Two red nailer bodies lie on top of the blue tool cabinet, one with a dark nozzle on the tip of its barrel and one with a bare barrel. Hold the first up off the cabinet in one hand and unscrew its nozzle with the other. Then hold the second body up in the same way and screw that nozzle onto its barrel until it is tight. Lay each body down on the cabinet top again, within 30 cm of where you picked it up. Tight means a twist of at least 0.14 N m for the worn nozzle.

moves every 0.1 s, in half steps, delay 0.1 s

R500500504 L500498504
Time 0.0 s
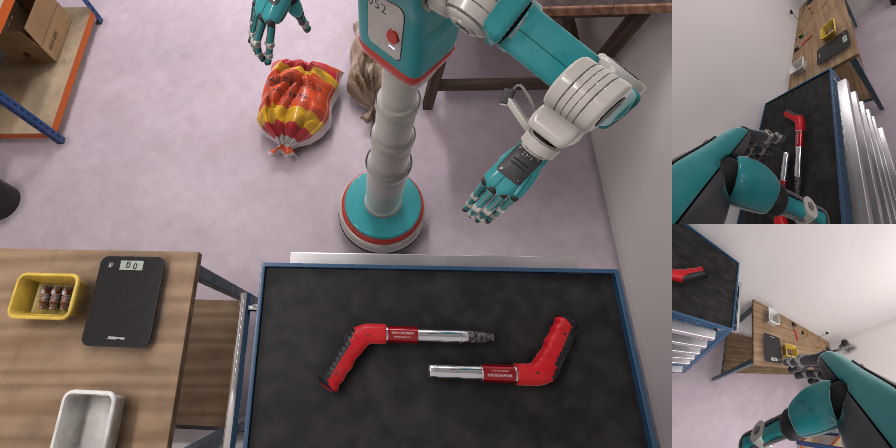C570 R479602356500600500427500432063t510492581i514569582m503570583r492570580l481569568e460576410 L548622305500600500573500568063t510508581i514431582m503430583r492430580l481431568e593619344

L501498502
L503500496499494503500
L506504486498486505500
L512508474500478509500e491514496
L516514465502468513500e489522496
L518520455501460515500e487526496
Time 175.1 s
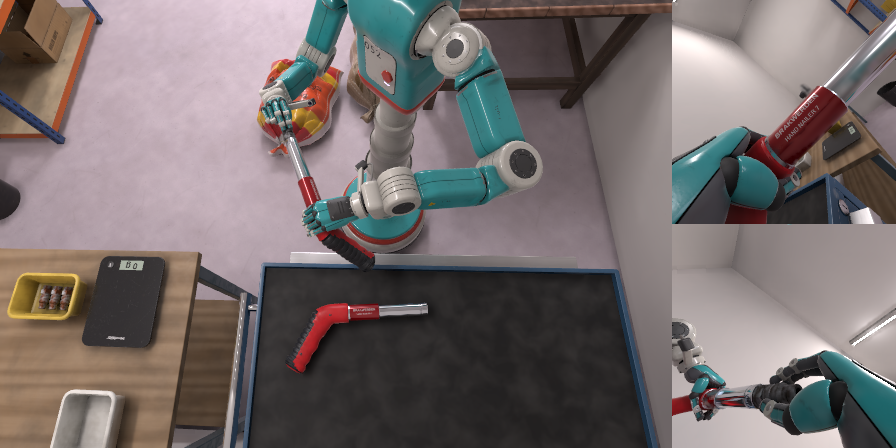C570 R472647350531500405473404491013t510518582i515539583m504542583r494526539l486526535e481683432 L483651307442581495578557526000t510475579i513464580m503466579r492466577l482456572e567645326

R497498504534502394500
R497498504534502394500t502514496m500493497r499501499l500501499
R497500504534502394500i499495498m500492497e471488487
R499502503536500393500i499494498
R502502504533500401500t502511497i499495499m500494498
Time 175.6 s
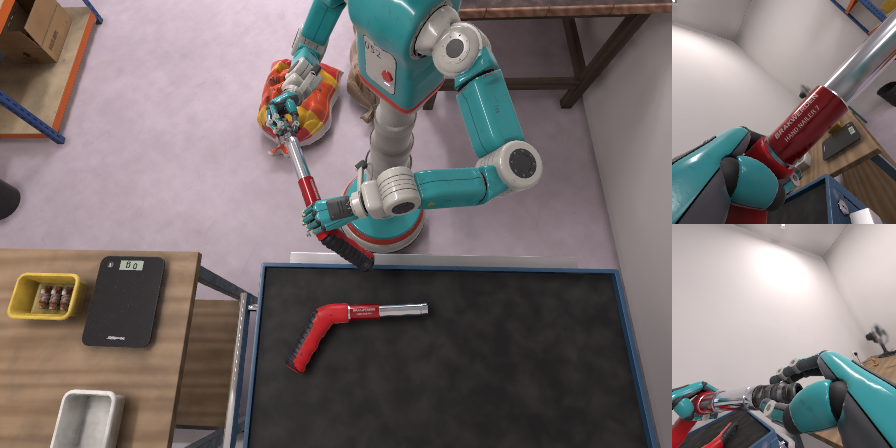C570 R471647350531499405411465472013t510518582i515539583m504542583r493527538l486527534e475681435 L482651307442581495578557526000t510475579i513464580m503466579r492466577l482456572e567645326

R503500505522500437500t501504499i500499500m500498499
Rt500499500i500501500m500501500
R500500504t500497500i500503500m500503500
Rt500495500i500505500m500505500 Lt505474484l499500500
R500500504500500500500t500492500i500511499m500508499r500499502l500500502
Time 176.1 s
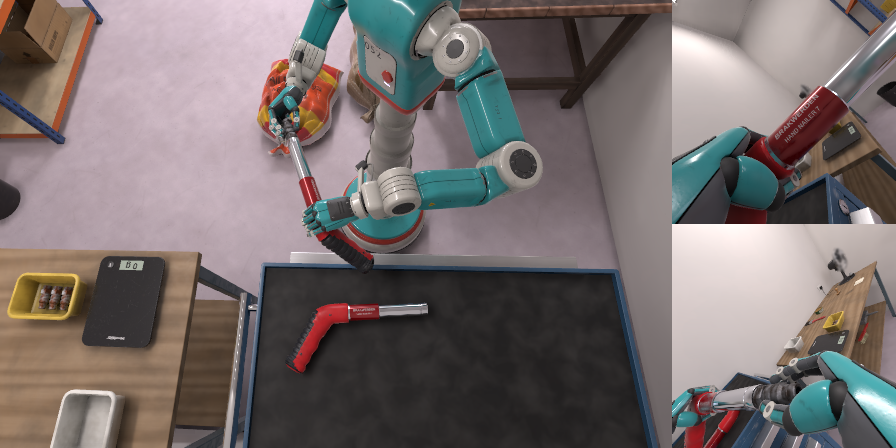C570 R472647350531500405406514470016t509516582i516541583m504544584r493527538l486527534e475680429 L483651307442582495578557526000t509475579i513464580m503466579r492466577l482455572e567645326

Rt500495500i500509500m500506500r500499504l500499503
Ri500505500m500503500
Rt501500500l500500502
Rr500500501
R499498503497500508500r500500501
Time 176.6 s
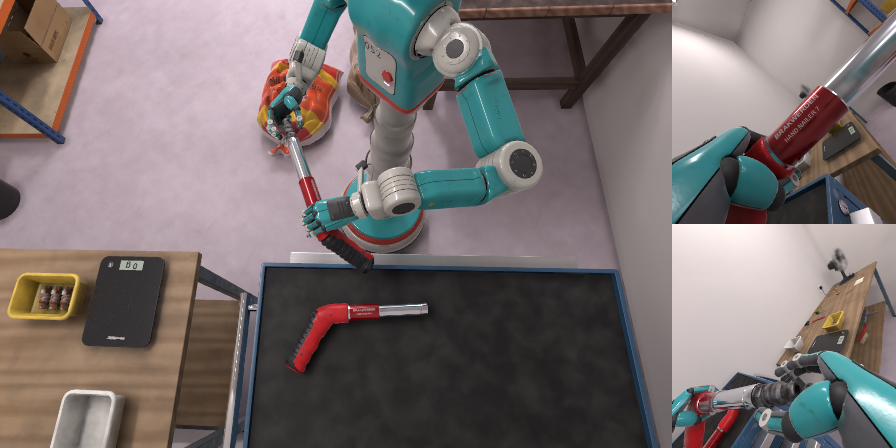C570 R472647351531500405406514470031t510510582i516551583m504551583r493526542l485526538e475680429 L483651307442581495578557526000t509475579i513464580m503466579r492466577l481455572e567645326

R499498503486500543500r500500501e493498521
R499498503471502581500r500501502l501499501
R500498504466500602500 Ll501501500
R502498504466500606500r500500501
R502498504465500609500
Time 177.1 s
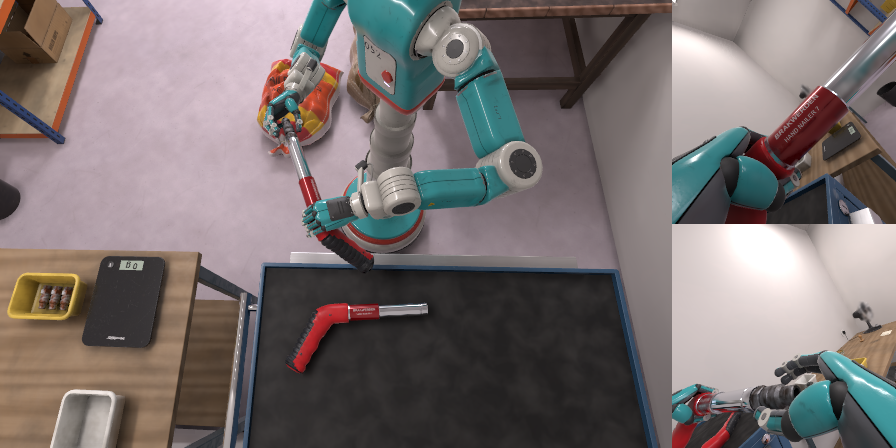C570 R471647350530500405411463472031t510510582i516551583m504551583r493527544l486526539e476681435 L482651307442581495578557526000t509475579i513464580m503466579r492466577l481455572e567645326

R504500503465498609500
R504502503466498606500
R502500504466498606500
R502498504466498606500
R501498506464498607500
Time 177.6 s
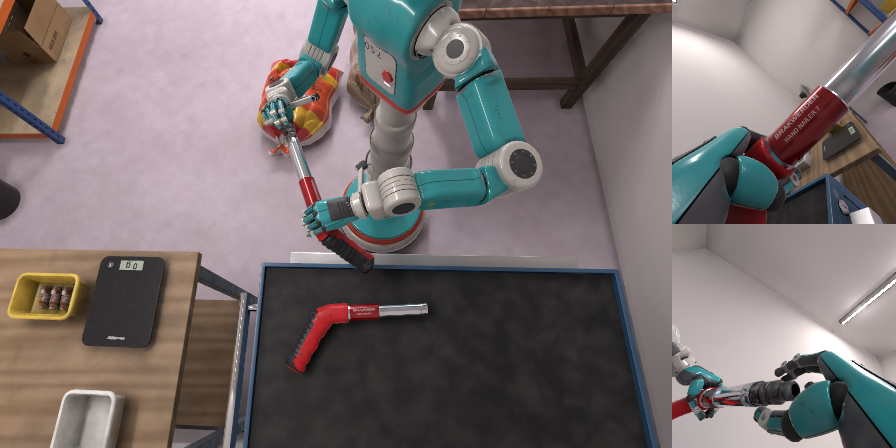C570 R471647350530501405485401495031t510510582i516551583m504551583r493526544l486526539e481683429 L483651307442581495578557526000t509475579i513464580m503466579r492466577l482455572e567645326

R501498506464498607500
R503498505464500607500
R502498504466500606500
R502498504466500606500
R502498504466498606500
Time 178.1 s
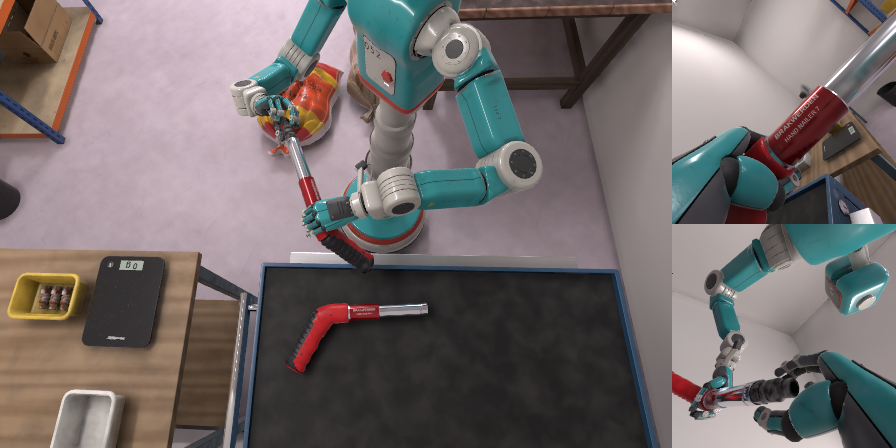C570 R471647350530500405573435523031t510510582i516551583m504551583r493526544l486526539e469676422 L482651307442581495578557526000t509475579i513464580m503466579r492466577l482455572e567645326

R502498504466500606500
R500498504466500606500
R501498506466500606500
R502498504466500606500
R502498504466500606500
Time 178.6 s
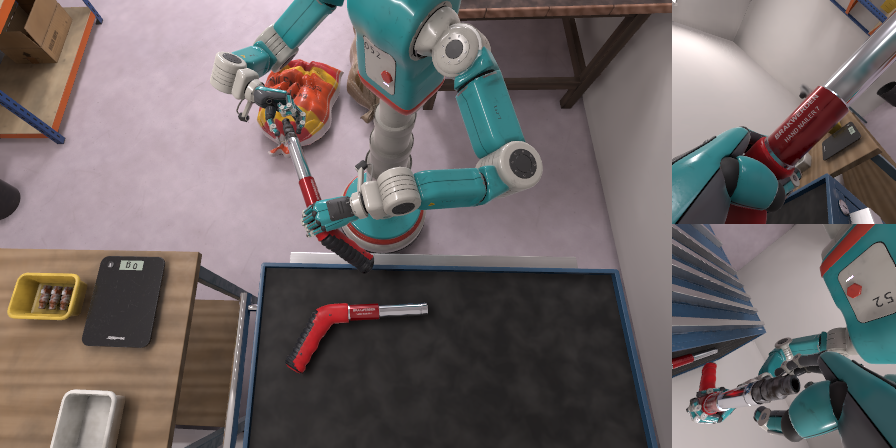C570 R471647350530500405590532529031t510510582i516551583m504551583r493526544l486526539e458666420 L482651307442581495578557526000t509475579i513464580m503466579r492466577l482455572e567645326

R502498504466500606500
R500498504466500606500e487482506
R500498504466500606500
R500498504466500606500
R501498502465500605500
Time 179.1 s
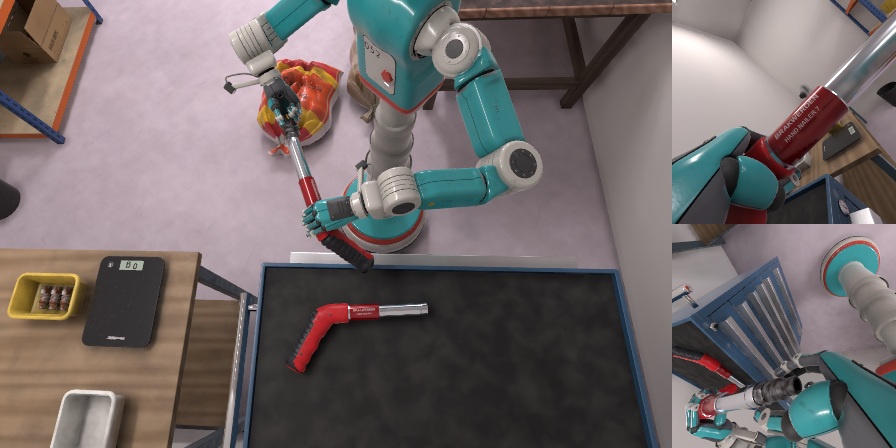C570 R472647350530500405511599504031t510510582i516551583m504551583r493526544l486526539e453659424 L483651307442581495578557526000t509475579i513464580m503466579r492466577l482455572e567645326

R502500504469500598500
R500498504479500562500
R500498504492500524500
hold
hold
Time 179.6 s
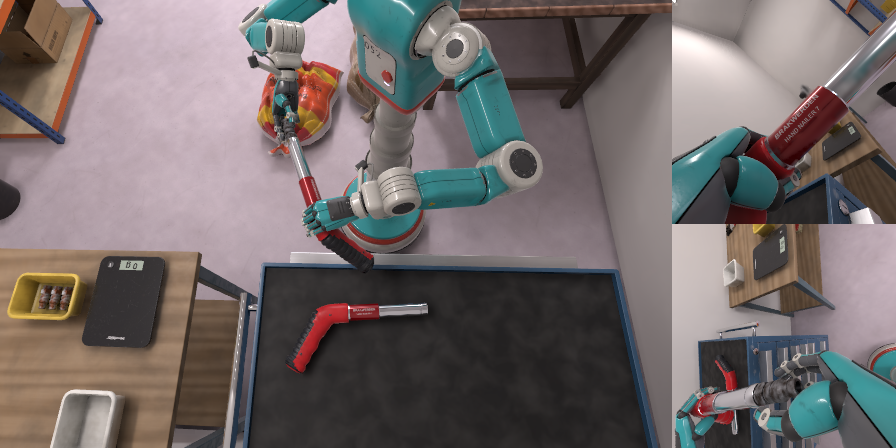C570 R472647351531500405455588486031t510510582i516551583m504551583r493526544l486526539e452659426 L483651307442581495578557526000t509475579i513464580m503466579r492466577l482455572e567645326

R501498502499500498500t500505500i500495500m501494500
hold
Rt500505500i500494500m500494500
R500500504t500505500i500494500m500493500
Rt500505500i500494500m500494500
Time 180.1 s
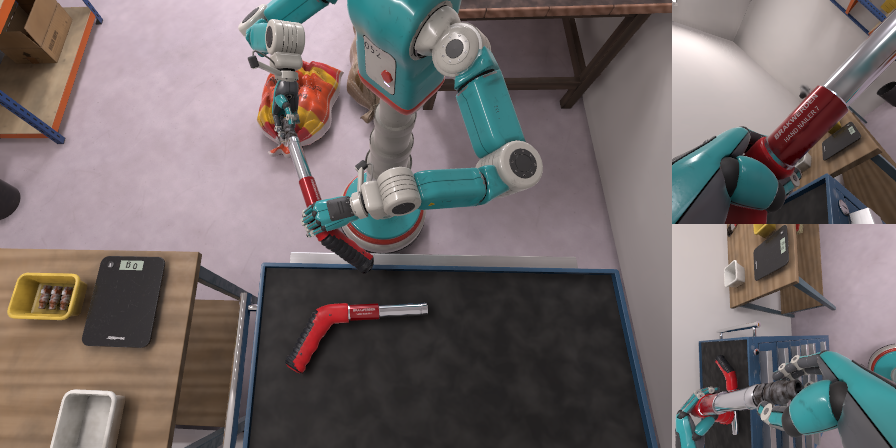C570 R472647350530500405455588486020t510515582i516545583m504545583r493526544l486526539e452659425 L482651307442581495578557526000t510475579i513464580m503466579r492466577l482455572e567645326

Rt500505500i500494500m500493499
Rt499500500i500494500m500498499
Ri500493499
Rt500508498i499497499m500495498
Rt501516496i499497498m499493497r500500498l500500499
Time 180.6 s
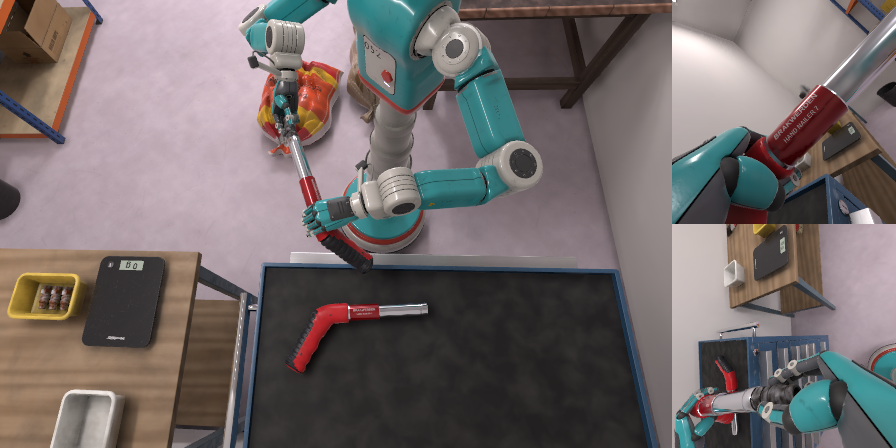C570 R472647350530500405455588486014t510516583i516537583m505541583r493526544l486526539e452659426 L482651307442581496578557526000t510475579i513464580m503466579r492466577l482455572e567645326

R500498504501500493500m499493497l500500498
R500498504514500457500i499496498m499492497
R499500503528500417500i499495498r500500498l501500498
R501500502533500396500t502513496m500491496
R502498504534500394500t503513496m500490496r500500498
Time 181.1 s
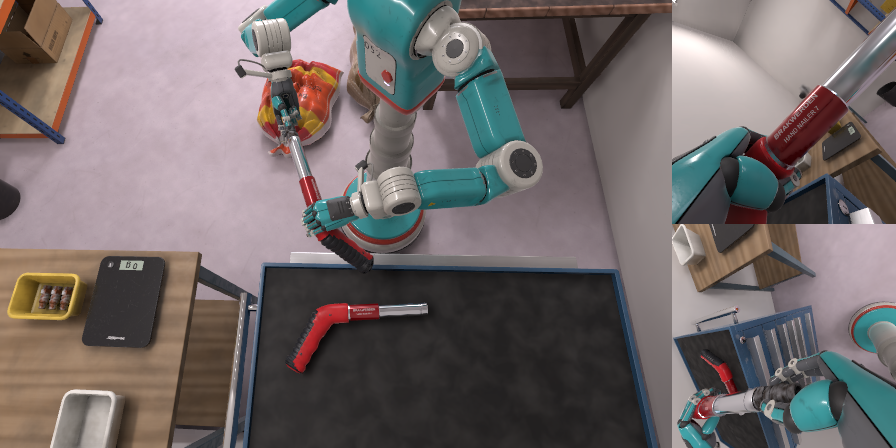C570 R471647350530500405494600498012t509518582i516538583m504542584r493526541l486526537e452659424 L482651307442581495578557526000t510475579i513464580m503466579r492466577l482455572e567645326

R502498504534500394500r500500498l500500498 L501498506
R502498504534500394500t503514496
R502498504534500394500r500500498
R502498504534500394500t502515495i498495498l500501499e525528483
R502498504534500394500t502516495i498494498m500490496r500501499
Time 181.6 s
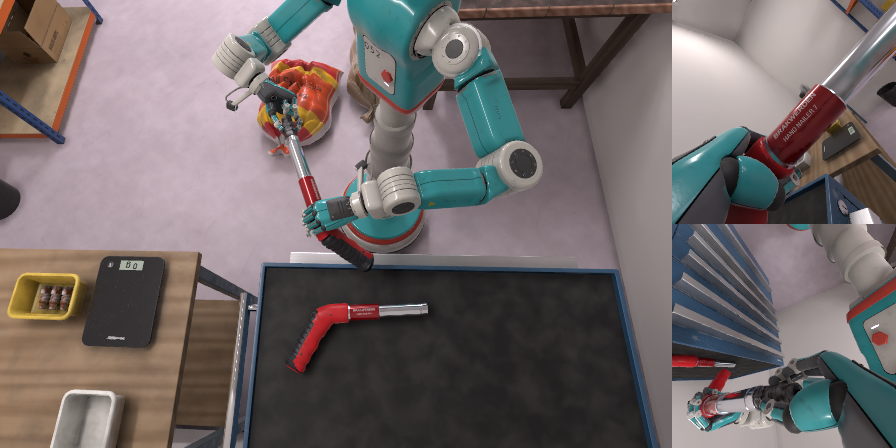C570 R471647350530501405578557525012t510518582i516538583m504542584r493526539l486526534e455662421 L482651307442581496578557526000t510475579i513464580m503466579r492466577l482455572e567645326

R502498504534500394500
R502500504534500394500m499489496l500501500
R500500504534502394500r500501499
R500498504532502394500t503517494
R501498502532500394500
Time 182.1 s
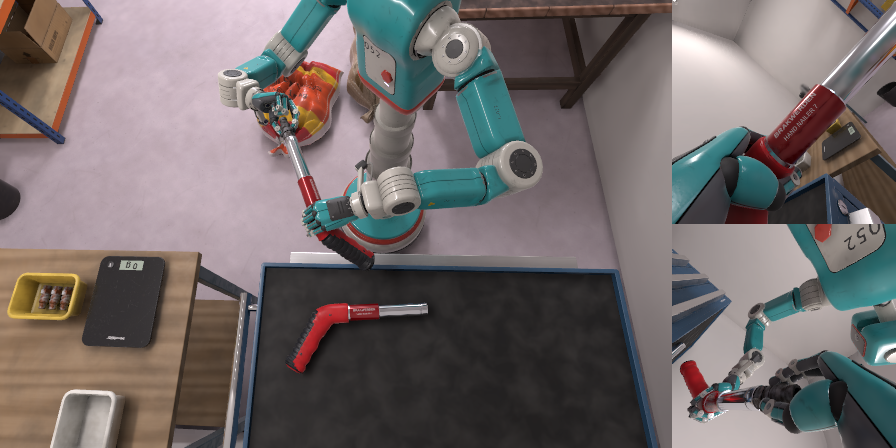C570 R472647351530500405583450526012t510518583i515538583m503541584r494527537l486528534e466673422 L482651307442581496578557526000t510475579i513464580m503466579r492466577l482455572e567645326

R501500502534500394500e553538512
R502500504534500394500
R502498504534500394500t500517494r500501500 L501496506
R500498504534500394500
R499498503534500394500
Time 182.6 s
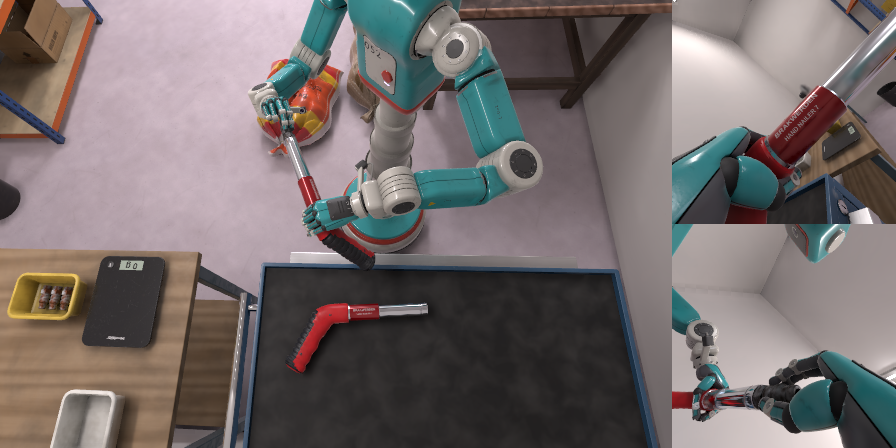C570 R472647350531500405512401504011t511518582i515538583m503541584r494528537l486528534e477681426 L483651307442581496578557526000t510475579i513464580m503466579r492466577l482455572e567645326

R499500503534502394500
R501500502534502394500
R499498503534500394500
R499498503534500394500
R499500503534502394500
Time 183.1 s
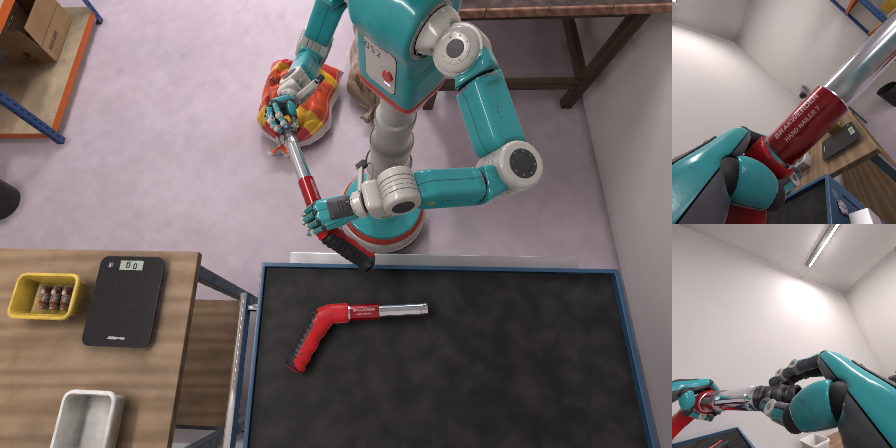C570 R471646350531499405420446474011t510518582i515538583m503541584r494528537l486528534e477681435 L482651307442581495578557526000t510475579i513464580m503466579r492466577l482455572e567645326

R499502503536502393500e484494468
R502502504533500401500
R502500504522500437500
R502500504
hold
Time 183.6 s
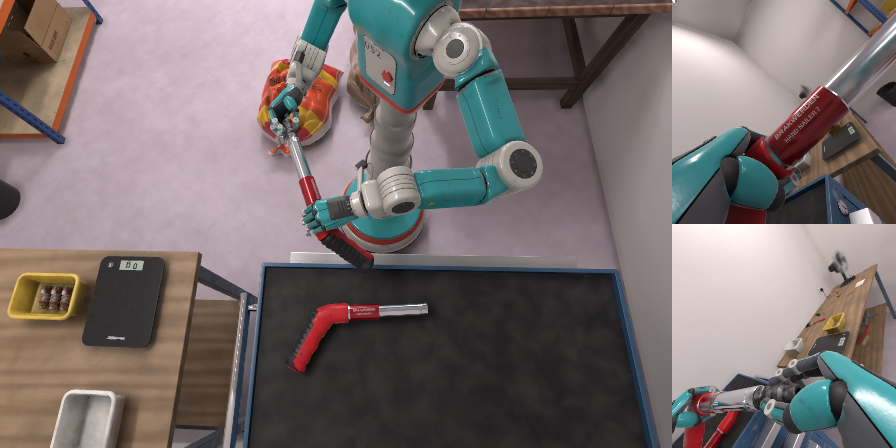C570 R472647350530500405406514470011t510518582i515538583m503542584r494528537l486528534e476681429 L482651307442582495578557526000t509475579i513464580m503466579r492466577l482455572e567645326

R500500504500500500500
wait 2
Rt501513496i499496498m501491496
Rt500504499i500499500m500497499
Rt500499500i500501500m499501500
Rt500497500i500503500m499503500
Rt500495500i500505500m499505500
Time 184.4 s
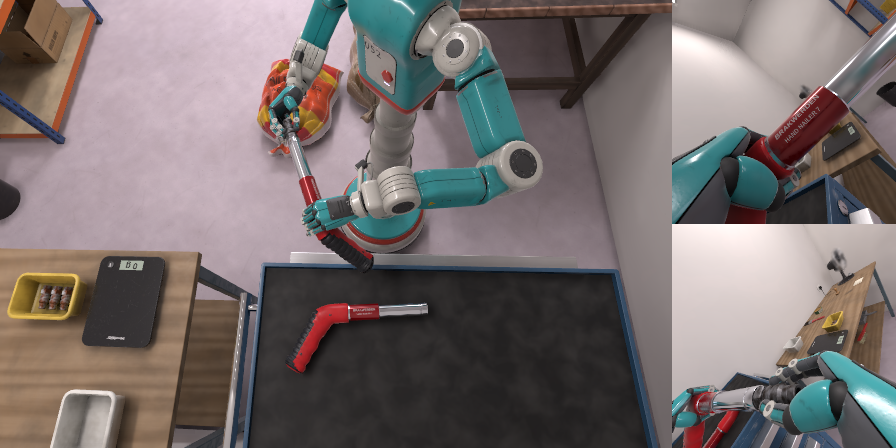C570 R472647351530500405406514470015t510517582i516539583m503543584r494528537l486528534e476681429 L482651307442581495578557526000t509475579i513464580m503466579r492466577l482455572e567645326

Rt500489499i500515499m500512498r500498502l500500502
Rt500493500i500512500m501509499r500499502l500499503
Rt500497500m501505499r500499504l500499502
Ri500502500l501498502
Rl501499502
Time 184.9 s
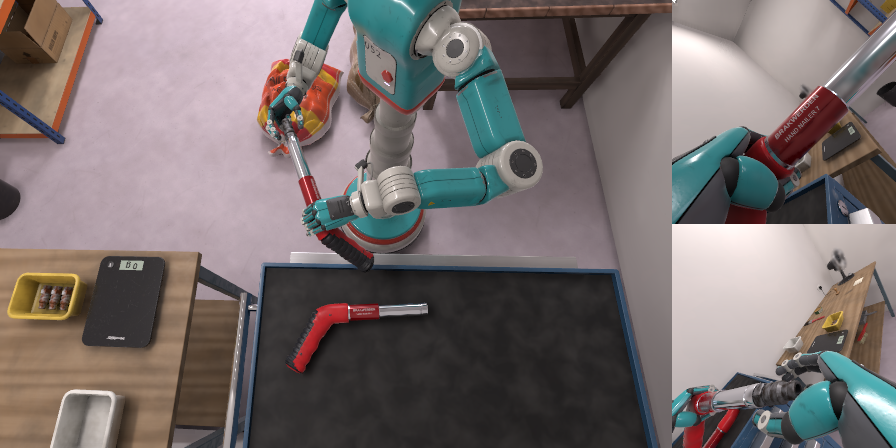C570 R472647351530500405406514470035t509508582i516553583m504553583r494527540l486527537e476681429 L482651307442581495578557526000t510475579i513464580m503466579r492466577l482455572e567645326

R499498503497500508500r500500501
R499498503486500543500r500500501l500500501
R497498504472500583500r500500501l500500501
R500498504465500605500r500500501
R502498504465500609500r500500501
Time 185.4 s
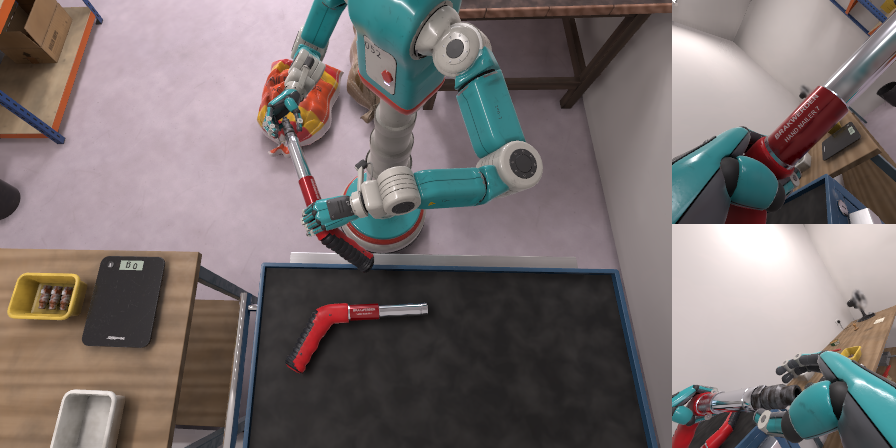C570 R471647350530500405412462472034t509509582i516553583m504553583r494527543l486526539e477681435 L482651307442581495578557526000t510475579i513464580m503466579r492466577l482455572e567645326

R504500503465500609500
R504500503465498609500
R504500503467498608500
R502500504466498606500e501500453
R501498506464498607500
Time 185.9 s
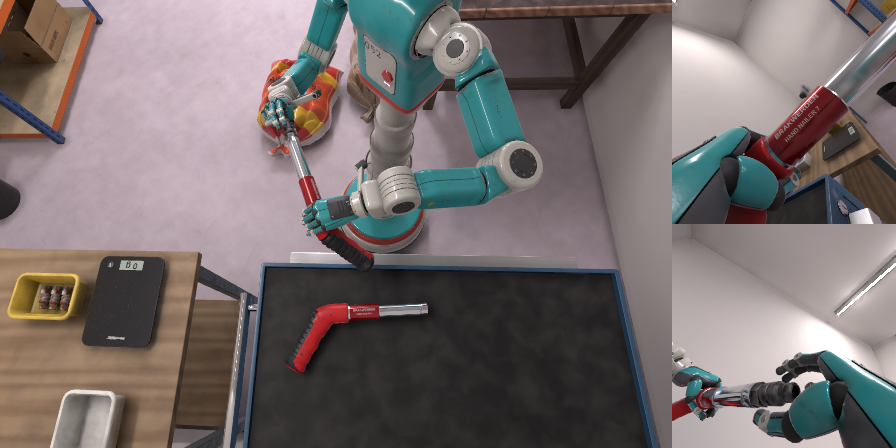C570 R471647350530501404477403492034t509509582i516553583m504553583r494527543l486526539e481683432 L482651307442581495578557526000t510475579i513464580m503466579r492466577l482455572e567645326

R503498505464498607500
R503498505465498609500
R502498504465498609500
R500498504464498607500
R502498504464500607500
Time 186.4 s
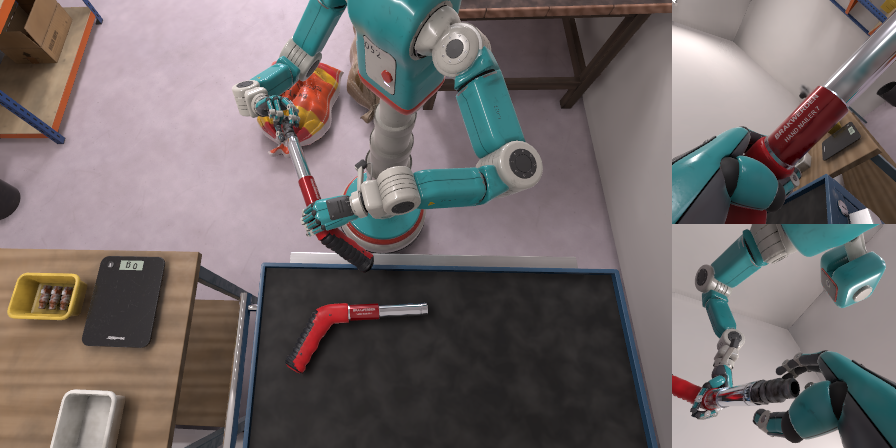C570 R471647350530500405568430521034t509509582i516553583m504553583r494527543l486526539e471677422 L482651307442581495578557526000t510475579i513464580m503466579r492466577l482455572e567645326

R503498505465500609500
R503498505467500608500e462462486
R500498504466500606500
R500498504466500606500
R500498504465500609500
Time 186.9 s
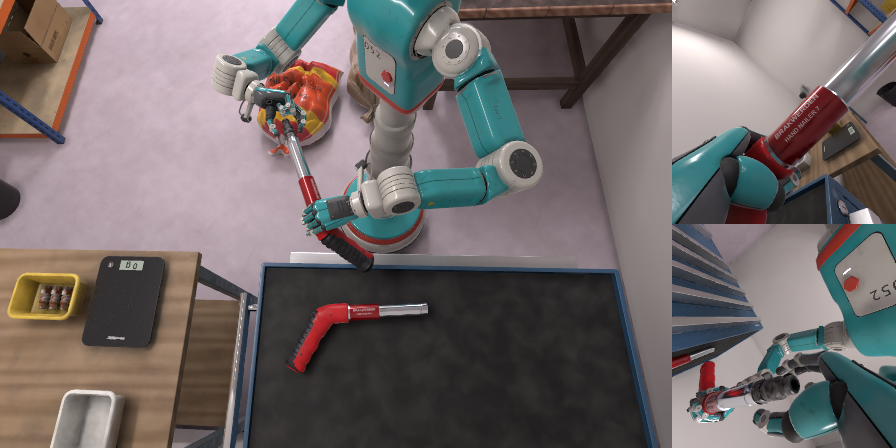C570 R471647350530500405592526529034t509509582i516553583m504553583r494527543l486526539e460668419 L482651307442581495578557526000t510475579i513464580m503466579r492466577l482455572e567645326

R500498504468500601500t500499500i500501500
R501498506480500563500
R499498512t500497500i500503500m500503500
R497498517499500503500
R496498522t500496500i500504500m500505500
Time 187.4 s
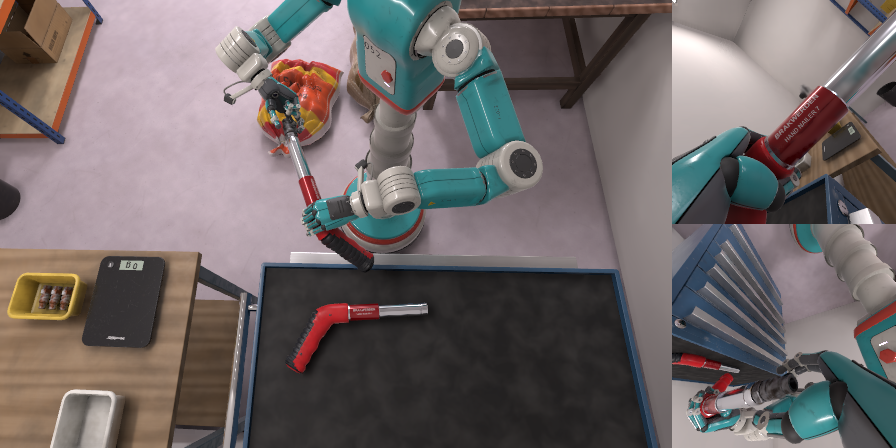C570 R471647352530500405561577520038t509507582i516555583m504555583r494527543l486526539e455662422 L482651307442581495578557526000t510475579i513464580m503466579r492466577l482455572e567645326

R495498525
R495498525t501495500i500504500m500504500
R495498525i500503500
R495498525t500496500i500503500m500503500
R495498521i500502500
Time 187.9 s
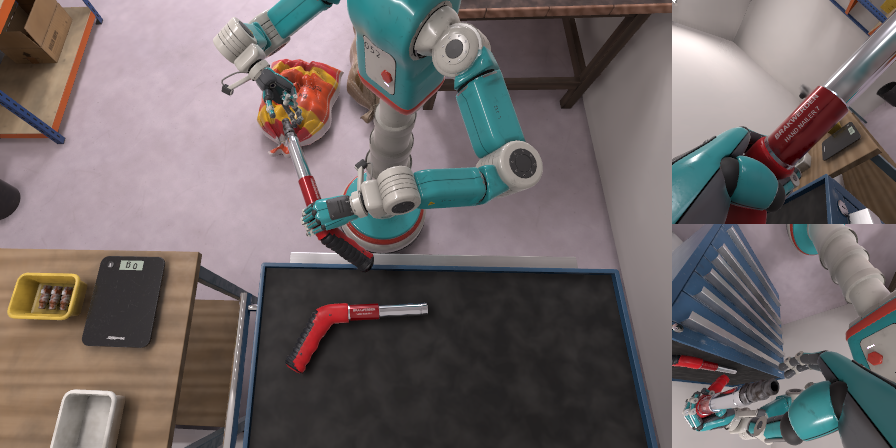C570 R469647358530500405561576520050t510501582i516561583m504561583r494527543l486526539e454662428 L482651307442581495578557526000t510475579i513464580m503466579r492466577l482455572e567645326

R498498514
R500498509
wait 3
Ri500501500r500500501
Rt500497500i499504500m500503500r500498508l500499503
Rt500495499i499506500m499505500r499506525l500500517
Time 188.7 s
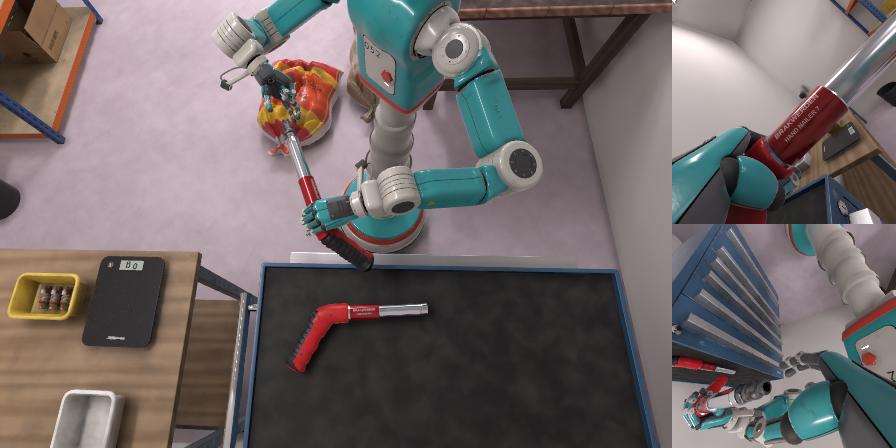C570 R469646359530500405561576520054t510499582i516563583m504563583r494526546l486525540e454662429 L482651307442581495578557526000t510475579i513464580m503466579r492466577l482455572e567645326

Rt500494499i498506499m499507500r497527535l498515530
Rr498544526l495539526
Rr499534511l495539512
Ri500501500r500519500l497527497
Rr500507499l500511495
